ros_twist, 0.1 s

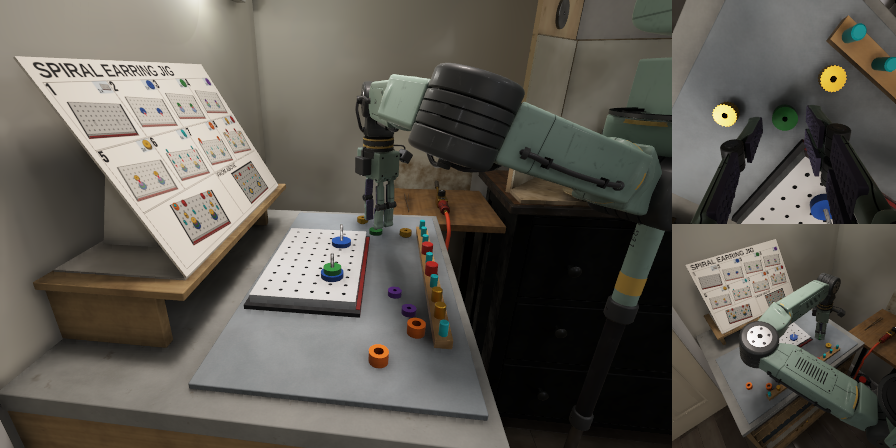R 626 -179 51, 0 0 -100, -60 80 0, 44. Base. Camera 601 588 345, 14 -91 -38, -99 -14 -1

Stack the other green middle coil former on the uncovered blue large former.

twist: {linear: {x: -0.001, y: -0.002, z: -0.084}, angular: {x: 0.00, y: 0.00, z: 0.00}}
gripper: {position: 0.044}
cmd_vel: {linear: {x: 0.000, y: 0.000}, angular: {z: 0.00}}
